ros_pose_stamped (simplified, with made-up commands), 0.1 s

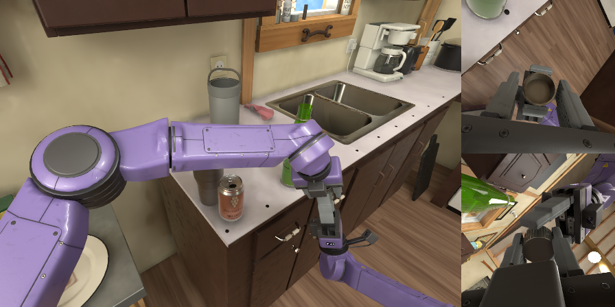R 560 -146 1014, 34 31 89, -93 26 26, 38. L 561 -144 1019, 37 -40 -84, -14 -92 37, 51. Camera 137 14 1424, 79 13 -60, 16 -99 0
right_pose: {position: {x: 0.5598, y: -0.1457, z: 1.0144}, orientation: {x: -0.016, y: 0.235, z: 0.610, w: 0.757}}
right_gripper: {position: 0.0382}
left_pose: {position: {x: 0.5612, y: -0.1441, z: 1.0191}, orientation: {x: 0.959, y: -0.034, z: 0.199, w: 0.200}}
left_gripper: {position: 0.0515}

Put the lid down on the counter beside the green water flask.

right_pose: {position: {x: 0.5596, y: -0.1457, z: 1.0145}, orientation: {x: -0.016, y: 0.235, z: 0.610, w: 0.757}}
right_gripper: {position: 0.0000}
left_pose: {position: {x: 0.5613, y: -0.1442, z: 1.0189}, orientation: {x: 0.959, y: -0.034, z: 0.199, w: 0.200}}
left_gripper: {position: 0.0115}
